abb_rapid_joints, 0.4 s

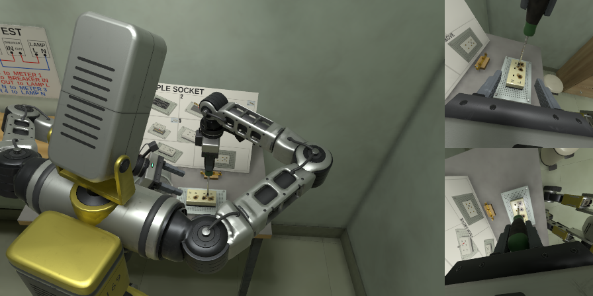R joints 100 33 -90 108 -80 92 -33, 397 -97 198, -1 0 -100, -95 -31 1, 29. L joints 71 49 -103 126 -154 18 41, 365 -11 99, 30 -83 -47, -94 -34 0, 70. Torso joints 396. Base. Camera -283 -329 925, 71 21 -68, 35 -93 8
T_ROB_R: MoveAbsJ [99.6,33.4,-90.3,108.4,-80.4,92.4,-32.7], vmax, fine, tool0;
T_ROB_R: g_MoveTo 28.9;
T_ROB_L: MoveAbsJ [70.8,48.8,-103.2,126.1,-154.0,18.1,41.3], vmax, fine, tool0;
T_ROB_L: g_MoveTo 70.1;
Set_torso [395.8];
Set_base [0.0,0.0,0.0];

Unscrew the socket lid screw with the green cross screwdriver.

T_ROB_R: MoveAbsJ [97.9,33.4,-88.5,108.6,-81.6,93.9,-89.0], vmax, fine, tool0;
T_ROB_R: g_MoveTo 0.0;
T_ROB_L: MoveAbsJ [71.1,48.9,-103.3,126.1,-153.8,18.0,41.3], vmax, fine, tool0;
Set_torso [394.8];
